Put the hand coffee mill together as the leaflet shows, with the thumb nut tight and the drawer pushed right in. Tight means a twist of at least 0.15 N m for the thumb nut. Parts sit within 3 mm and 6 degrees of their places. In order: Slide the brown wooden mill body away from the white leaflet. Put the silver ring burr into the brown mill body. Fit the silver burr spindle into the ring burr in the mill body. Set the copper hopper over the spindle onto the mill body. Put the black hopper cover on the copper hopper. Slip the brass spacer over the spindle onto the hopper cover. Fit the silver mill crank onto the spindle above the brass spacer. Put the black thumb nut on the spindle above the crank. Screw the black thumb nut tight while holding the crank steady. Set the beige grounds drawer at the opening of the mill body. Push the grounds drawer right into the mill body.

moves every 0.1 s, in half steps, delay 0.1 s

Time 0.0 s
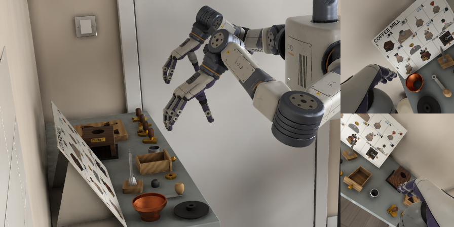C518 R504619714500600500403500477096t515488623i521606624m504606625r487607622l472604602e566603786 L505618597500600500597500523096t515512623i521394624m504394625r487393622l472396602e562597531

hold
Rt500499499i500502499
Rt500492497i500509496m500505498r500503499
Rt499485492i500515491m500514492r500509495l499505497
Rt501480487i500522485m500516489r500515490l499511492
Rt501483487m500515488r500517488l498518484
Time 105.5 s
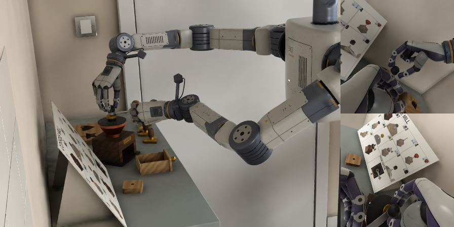C518 R440636699500600500461500408028t515525624i524568626m506568625r490540566l479540559e521594755 L463638705455518588589500546012t515467624i521440626m504440625r488439622l473437609e546638603

R500502500500402500500
R500500500500408500500
R500500500500424500500
R501498499500450500500
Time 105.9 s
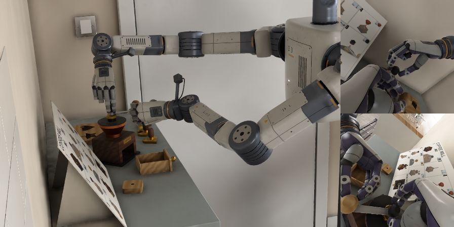C518 R440636699500600499523499403028t515525624i524568626m506568625r490540566l479539560e510594734 L463638704455517588589500546012t515467624i521440626m504440625r488439622l473437609e546638603

hold
R500498503503496500500
hold
hold
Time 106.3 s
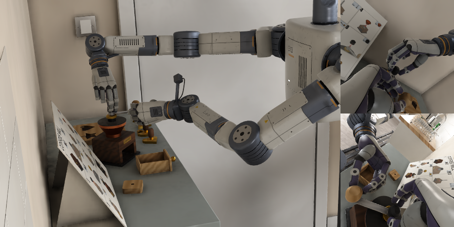C518 R440636700500600499532499405028t515525624i524568626m506568625r490540566l479539560e509592729 L463638705455518588589500546012t515467624i521440626m504440625r488439622l473437609e546638603

hold
hold
R500502500
hold
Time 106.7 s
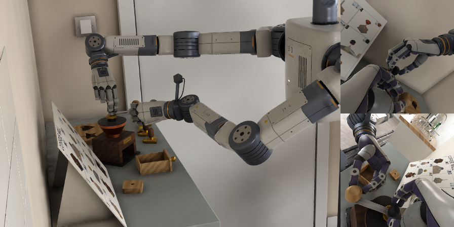C518 R440636699500600500532500405028t515525624i524568626m506568625r490540566l479539560e508592729 L463638704455517588589500546012t515467624i521440626m504440625r488439622l473437609e546638603

hold
hold
R500500500500504500500t500509500i500493499m500491500
R500500500500508500500t500510500m500490500
R500500503500510500500t500504500i500494500m500495500e507496523
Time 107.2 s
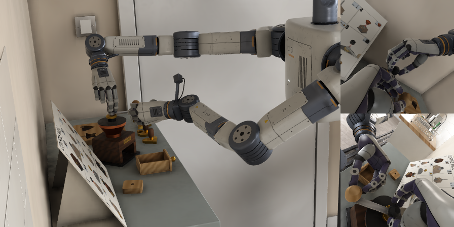C518 R440636699500600500530500405020t515529624i524565625m506564625r490540566l479539560e509593731 L463638704455517588589500546012t515467624i521440626m504440625r488439622l473437609e546638603

R500500503500516500500i500499500
R499502501500536500500t501508497i499497499m500497498r500500499l500500499
R500502500500558500500t502515495i499495498m500494497r500500497l501500497
R500500503500582500500t503518494i498492497m500492496
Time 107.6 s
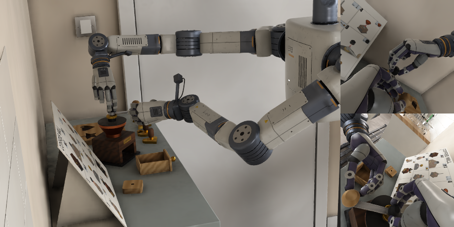C518 R440637699500600500511500401017t514530624i524563625m506562625r490540565l478539559e513594742 L463638704455517588589500546012t515467624i521440626m504440625r488439622l473437609e546638603

R501498501500596500500m500492497r500500497l501501497 Lt500499500
R500498500499598501500t503516495r500500497l501501497e554490583
R500498497499596501500
R501498499499590501500r500500497l500500498
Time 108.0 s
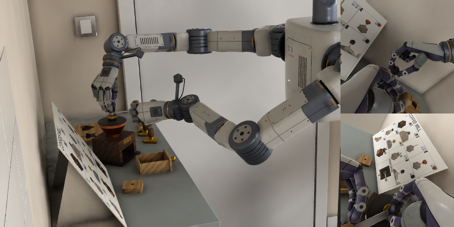C518 R440637700501600501448501415016t514531624i523563625m506562625r490540561l479540555e524593759 L463638705455518588589500546012t515467624i521440626m504440625r488439622l473437609e546638603

R501498499500588503500
R500498500500588503500r500501497l500500498
R499498499500592500500
R499498499500596500500
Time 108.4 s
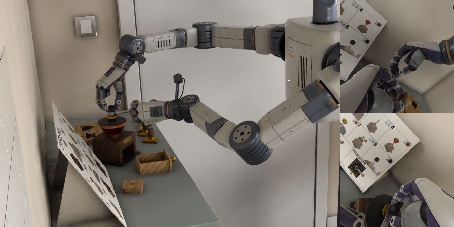C518 R441637700500600500407500463016t514531624i523563625m506562625r490541558l479540553e526590762 L463638704455518588589500546012t515467624i521440626m504440625r488439622l473437609e547638603

R499498499500600500500r500501498l500501499
R499498499500606500500
R499498499501608499500
R499498499501608499500t504516495r499501499l500501499e447494418
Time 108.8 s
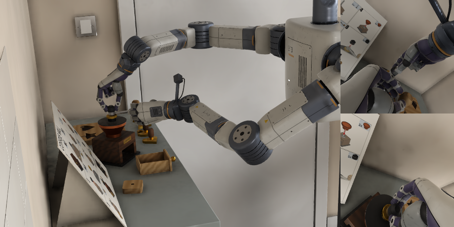C518 R440637700500600499406500534016t514531624i523563625m506562625r490542556l478541552e519590752 L463638704455518588589500546012t515467624i521440626m504440625r488439622l473437609e547638603

R499498499501608499500
R500498500501606499500
R501498499503594497500e463502412
R501498499503576497500e472494425
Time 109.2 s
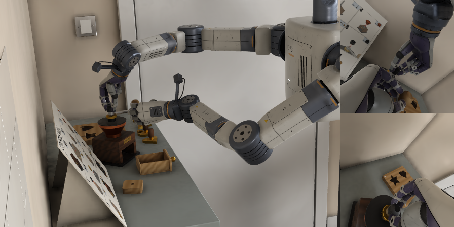C518 R440637700499600499455501589016t515531624i523563625m506561625r490542556l478542551e510590735 L463638704455517588589500546012t515467624i521440626m504440625r488439622l473437609e547638603

R501498499501546499500
R501498499501520499500
hold
hold
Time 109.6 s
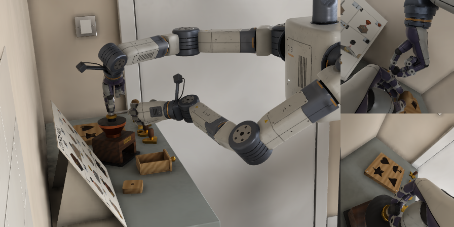C518 R440637699500600500482500598016t515531624i523563625m506561625r490542556l478542551e508589728 L463638704455517588589500546012t515467624i521440626m504440625r488439622l473437609e547638603

R500500500500496500500t502513496i499493498m499494497
R500500500500490500500t501505499i500497499m500498499
R501498501500478500500t500499500i500501500m500501500
R501498501500462500500t500497500i500503500m501503500e513490535
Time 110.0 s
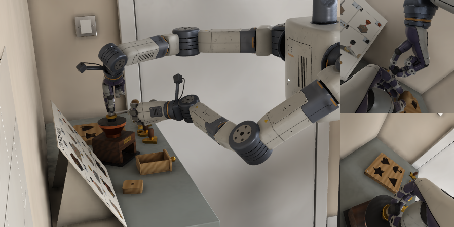C518 R440637699500600500477500597017t515531624i524564625m506562625r490542556l478542551e509589730 L463638704455517588589500546012t515467624i521440626m504440625r488439622l473437609e547638603

R499498501500432500500t500497500i500503500m500504500
R500500500499404499500
R501500501499392499500e544494593
R501500501499388501500t500499500m500502500r500499502l500499501
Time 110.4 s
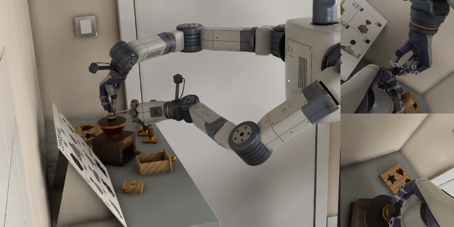C518 R440637699501600500430500572024t515528624i524567625m506566625r490542556l478542551e515588746 L463638704455518588589500546011t515466624i521440626m504440625r488439622l473437609e546638603

R500500500499386501500r501497503
R501502499499388501500t500499500l501497503
R500500500497396500500r500499505l501499505e539500551 Le500498500
R499498501497404500500i500501500l501499504
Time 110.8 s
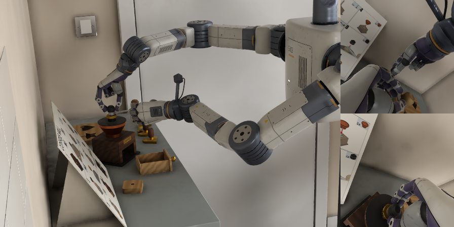C518 R441637699500600501400500499025t515527624i524567625m506568625r490540559l478539553e525589760 L463638704455518588589500546011t515466624i521440626m504440625r488439622l473437609e546638603

R499498501499410501500
R500500500499414501500r500500502l500500502
R499500501497414500500r500500502e493512493
R497500500497414500500r500500502l500500502
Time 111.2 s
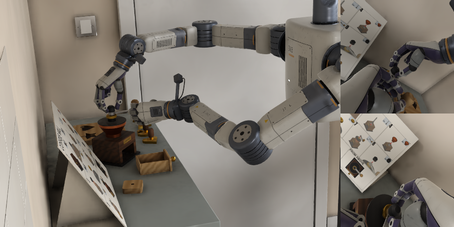C518 R441636699500600501420500439026t515526624i524568625m506568625r490540563l478539557e526590761 L463638704455518588589500546011t515466624i521440626m504440625r488439622l473437609e546638603

R499500499500412500500t500499500r500500502
R500502500500408500500r500500502l501500502e456528440
R500502500500402500500
R500504500500402500500
